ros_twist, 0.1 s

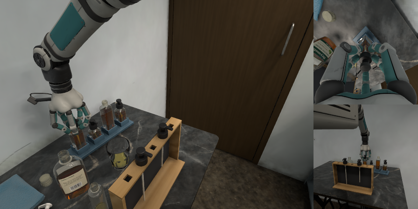R 754 144 123, 0 -1 -100, -12 -99 0, 31, tips 0 -24 147, 23 -8 147, 13 19 146, -13 18 144, -23 -8 147. Base. Camera 221 346 518, 53 -67 -53, -78 -62 0

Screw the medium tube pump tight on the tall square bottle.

twist: {linear: {x: -0.005, y: -0.004, z: -0.019}, angular: {x: 0.00, y: 0.00, z: 0.00}}
gripper: {position: 0.032}
thumb: {thumb_x: 0.000, thumb_y: 0.000, thumb_z: 0.000}
index: {index_x: 0.000, index_y: 0.000, index_z: 0.000}
middle: {middle_x: 0.000, middle_y: 0.000, middle_z: 0.000}
ring: {ring_x: 0.000, ring_y: 0.000, ring_z: 0.000}
little: {little_x: 0.000, little_y: 0.000, little_z: 0.000}
cmd_vel: {linear: {x: 0.000, y: 0.000}, angular: {z: 0.00}}
